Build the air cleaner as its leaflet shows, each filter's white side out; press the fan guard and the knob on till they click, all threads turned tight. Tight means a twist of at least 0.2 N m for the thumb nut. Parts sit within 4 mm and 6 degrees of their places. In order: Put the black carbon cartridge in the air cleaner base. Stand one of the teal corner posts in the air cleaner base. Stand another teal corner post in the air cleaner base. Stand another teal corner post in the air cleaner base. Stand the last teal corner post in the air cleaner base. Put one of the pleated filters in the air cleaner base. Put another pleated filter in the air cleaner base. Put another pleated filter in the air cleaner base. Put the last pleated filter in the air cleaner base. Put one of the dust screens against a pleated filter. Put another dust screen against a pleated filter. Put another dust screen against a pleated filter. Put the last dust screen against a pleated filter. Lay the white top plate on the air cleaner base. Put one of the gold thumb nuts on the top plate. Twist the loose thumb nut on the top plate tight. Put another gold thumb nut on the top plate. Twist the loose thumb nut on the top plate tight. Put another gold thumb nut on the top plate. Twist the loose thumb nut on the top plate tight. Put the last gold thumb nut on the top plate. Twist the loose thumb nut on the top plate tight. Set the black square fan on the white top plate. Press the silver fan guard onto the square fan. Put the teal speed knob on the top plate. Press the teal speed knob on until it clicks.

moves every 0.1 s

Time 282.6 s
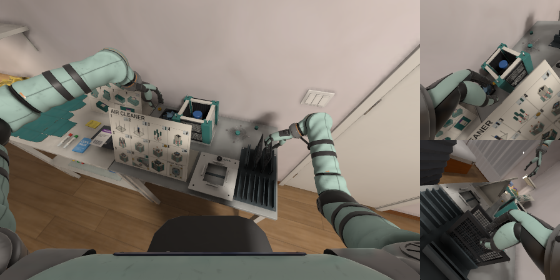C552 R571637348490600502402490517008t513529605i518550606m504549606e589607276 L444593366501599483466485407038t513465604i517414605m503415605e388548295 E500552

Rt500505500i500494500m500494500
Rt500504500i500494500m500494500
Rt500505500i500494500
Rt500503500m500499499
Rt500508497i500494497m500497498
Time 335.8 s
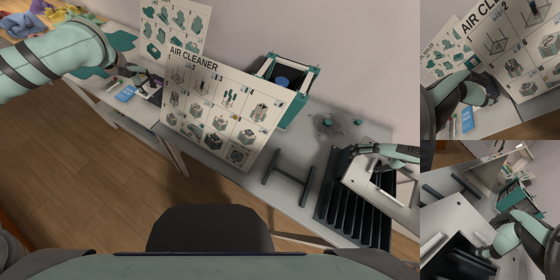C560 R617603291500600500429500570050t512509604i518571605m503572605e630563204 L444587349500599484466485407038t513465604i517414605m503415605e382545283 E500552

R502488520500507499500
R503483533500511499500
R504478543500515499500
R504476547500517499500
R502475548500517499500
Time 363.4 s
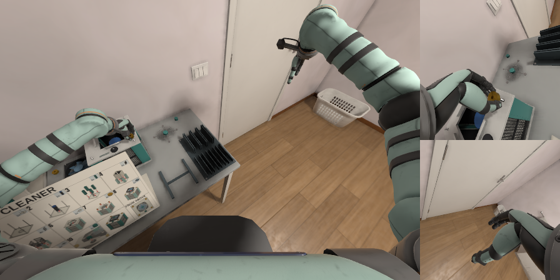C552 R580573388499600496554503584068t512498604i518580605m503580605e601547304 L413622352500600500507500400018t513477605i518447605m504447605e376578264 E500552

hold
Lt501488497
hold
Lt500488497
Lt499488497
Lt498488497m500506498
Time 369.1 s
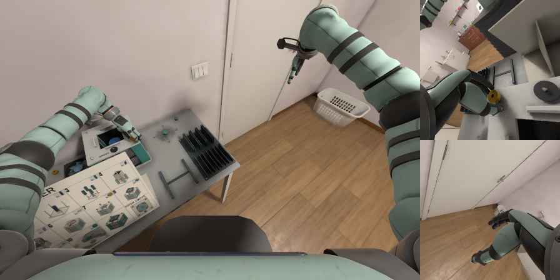C552 R580573387499600496554503584068t512498604i518580605m503580605e601547304 L413627352499600499404500528034t513484605i518437605m503437605e393572292 E500552

L500498498501449499500
L500498499501449499500
L500498499501449499500
L501498498501449499500
L501498498501449500500
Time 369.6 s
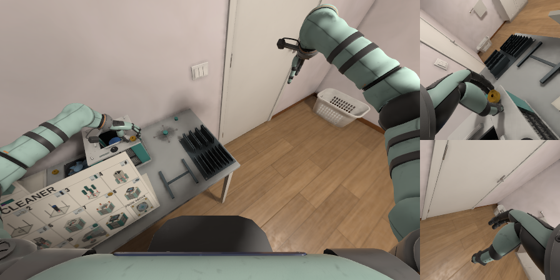C552 R580573388499600496554503584068t512498604i518580605m503580605e601547304 L412627352499600499417499444034t513484605i517437605m503437605e377573271 E500552

L501498498501449500500
L502498498501450499500
L503498499501450499500
L502498500501449500500
L500498500501449501500
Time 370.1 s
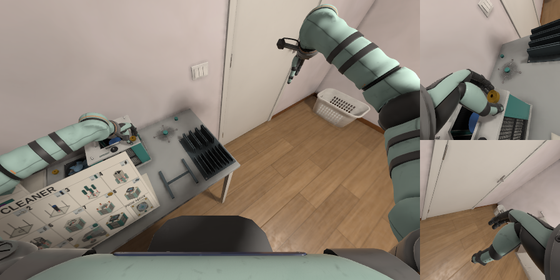C552 R580573388499600496554503584068t512498604i518580605m503580605e601547305 L413627352501600499508498400034t513484605i517437605m503437605e374571266 E500552

L500497500501449501500
L501497499501448501500
L501498499501448501500
L501498499500450502500
L501497500500455502500
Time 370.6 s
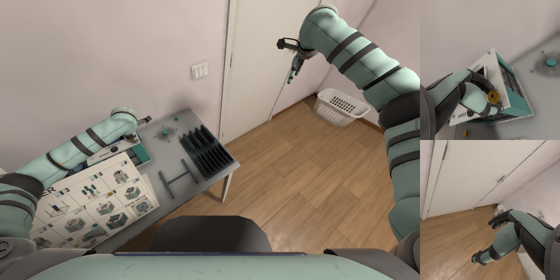C552 R580573388499600497554503584068t512498604i518580605m503580605e600547304 L412627352501600500586499449034t513484605i517437605m503437605e386583278 E500552

L501497500500462502500
L501498499500477502500
hold
hold
hold
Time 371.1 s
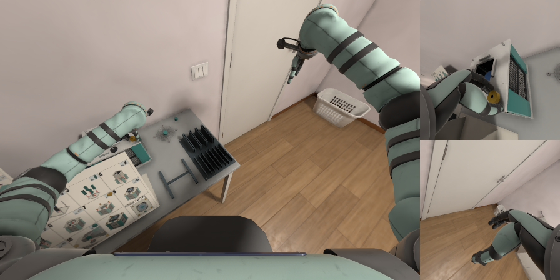C552 R580573387499600497554503584068t512498604i518580605m503580605e600547304 L412627352500600500597500475034t513484605i517437605m503437605e394587284 E500552

hold
Lt500495500i500503500m500503500
Lt500492500i500505500m500505500
L500498499i500505500m500505500
Lt500494500i500505500m500506500
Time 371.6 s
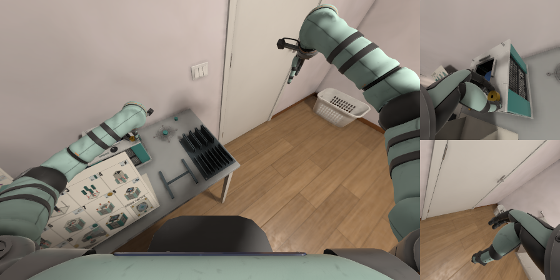C552 R580573387499600496554503584068t512498604i518580605m503580605e600547304 L412627352500600500597500474023t513478605i517442605m503442606e394587284 E500552

Lt499499500i500505500m500505500
Lt500495498i500502499m500501499
Lt500489496i500505498m500501498
Lt501485495i500507497m500502498
Li500507498m500503499
Lt501484495i500508498m500504499
L499497498500502500500t501483495i499509498
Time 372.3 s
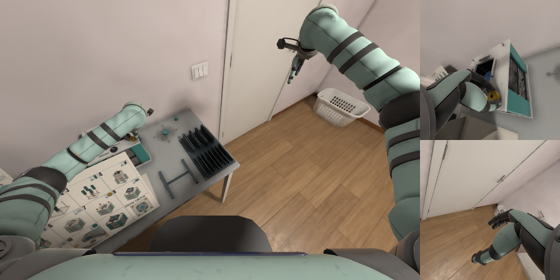C552 R580573387499600496554503584068t512498604i518580605m503580605e600547304 L413627352499600500597501474018t513475604i518445605m503445604e394587284 E500552

L499498498500516500500t501482494i499510497m500505498
L499498498500531500500t501481493i499512496m501506498
L498498498500542500500
L498498498500549499500
L499498498500551499500e469474474
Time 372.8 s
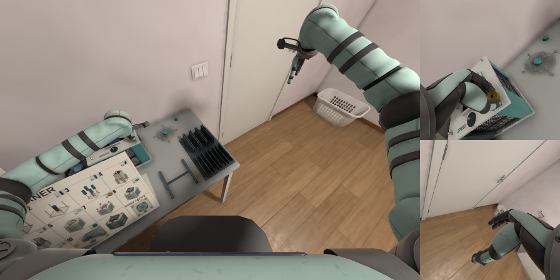C552 R580573387499600497554503584068t512498604i518580605m503580605e600547304 L413627352500600499558500418017t515475604i517445605m504445604e382582274 E500552

L499498499501551500500
L499498499501552500500
L499498499500552499500
L499498499500551499500
L499498499500550499500t499481494
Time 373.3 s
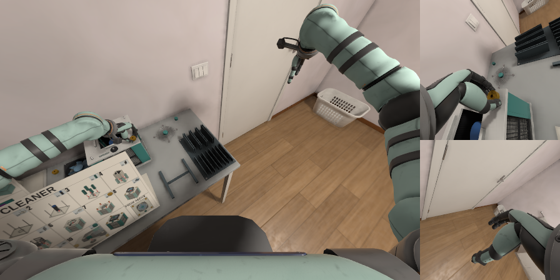C552 R580573388499600497554503584068t512498604i518580605m503580605e601547304 L413627352499600499465499406017t515475604i517445605m504445604e373568266 E500552

L499498500500550499500
L499498500501551499500
L500498500501551499500
L500498500500551499500
L500498500500551499500
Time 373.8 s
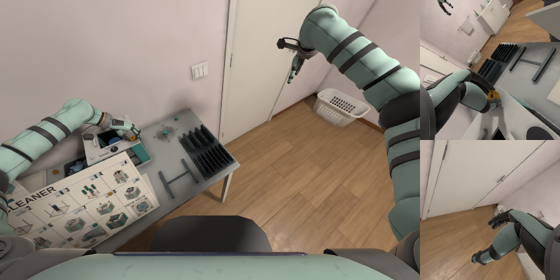C552 R580573388499600497554503584068t512498604i518580605m503580605e601547305 L412627352500600500406500465017t515474604i517445605m504445605e379571276 E500552

L501498500500552500500t498482493
L501498500500552500500
L501498499500551500500
L502498499500551501500
L502498499500550501500
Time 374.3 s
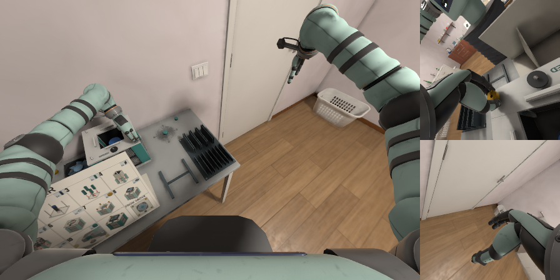C552 R580573387500600497554503584068t512498604i518580605m503580605e601547304 L412627352501600500418501558017t513475604i517445605m504445605e397571297 E500552

L502497499500546501500
L502497499500539501500
L502497499500523501500
hold
L501498498
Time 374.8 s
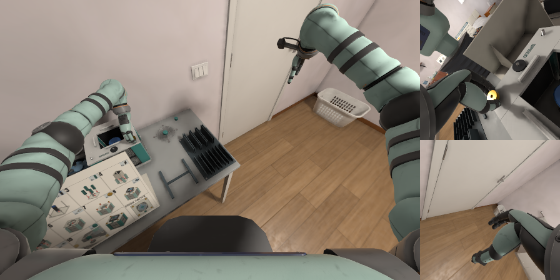C552 R580573387499600497554503584068t512498604i518580605m503580605e601547304 L412627352500600500461500592017t513475604i517445605m504444605e408569304 E500552

hold
Lt500486496i500509498m500505499
Lt500495499i500503500m500502500
Lt500501500i500499500m500499500
Lt500501500
L501498498t500501500i500498500m500498500
Lt499502500i500498500m500497500
Lt499507500i500494500m500495500
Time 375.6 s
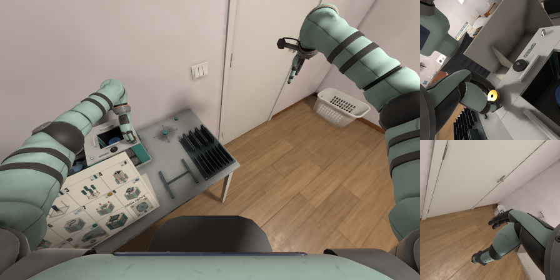C552 R580573387499600496554503584068t512498604i518580605m503580605e601547304 L412627352500600500461500592024t513478605i518441605m504441605e408569304 E500552

Lt499508500i500494500
Lt500505500i500497500
Lt500502500
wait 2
L500498498500498500500
L501498498500484500500
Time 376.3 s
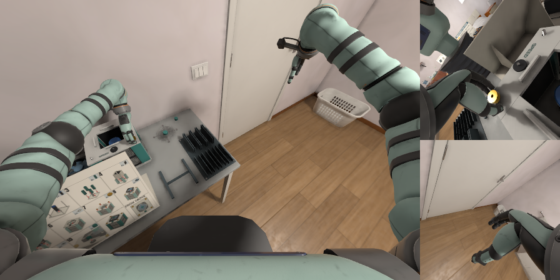C552 R580573387499600496554503584068t512498604i518580605m503580605e601547304 L412627352500600500460500591034t513484605i518437605m504438605e408569304 E500552

L501498498500469500500
L500498497500458500500
L499498497501452499500
L499498498501449499500
L499498498500449499500
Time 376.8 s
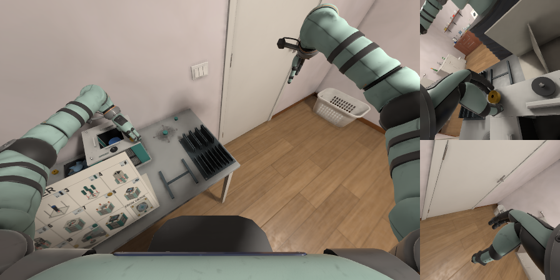C552 R580573387499600496554503584068t512498604i518580605m503580605e601547304 L412627352499600500411500545034t513484605i518437605m504438605e392572292 E500552

L500498498501449499500e466502462
L501498499501449499500
L501498499501449499500
L501499499501449499500
L501498499501449500500
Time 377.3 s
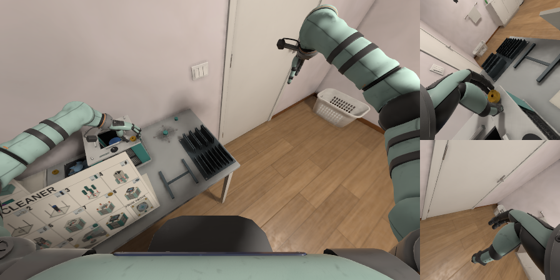C552 R580573388499600496554503584068t512498604i518580605m503580605e601547304 L412627352499600499412499452034t513484605i518437605m504438605e376570272 E500552

L501498498501450500500
L502498498501451499500
L503498499501452499500
L502498500501451500500
L501498500502449501500
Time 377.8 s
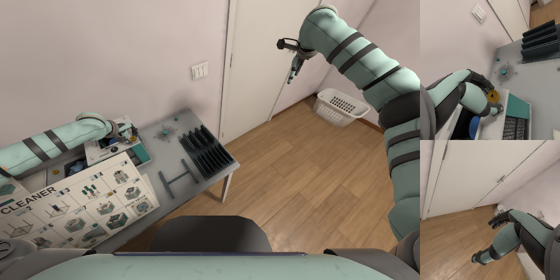C552 R580573388499600496554503584068t512498604i518580605m503580605e601547304 L413627352500600498496498400034t513484605i518437605m504438605e373568267 E500552

L500498500502449501500
L501497500501449501500
L501497500500449501500
L501498499500449501500
L501498499500454502500
